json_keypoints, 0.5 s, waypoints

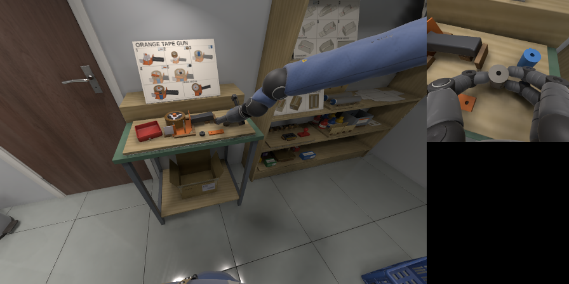R 783 -41 47, 67 36 -65, 47 -88 0, 29, tips 0 -26 159, 15 26 161, -15 25 160. Base. Camera 139 -1 451, 75 3 -66, 4 -100 0
{"arm": {"points": [702.1, -84.2, 124.8, 771.6, -19.8, 47.3, 794.4, -63.0, 47.1], "thumb": [0.0, -26.2, 158.8], "index": [15.2, 25.6, 160.7], "middle": [-15.2, 24.6, 160.3]}, "base": [0.0, 0.0, 0.000]}

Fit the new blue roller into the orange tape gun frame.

{"arm": {"points": [684.3, -89.8, 147.3, 755.8, -27.7, 68.7, 777.9, -77.7, 68.2], "thumb": [0.0, -28.5, 158.7], "index": [15.2, 27.7, 160.4], "middle": [-15.2, 27.4, 160.3]}, "base": [-0.2, 0.0, 0.000]}
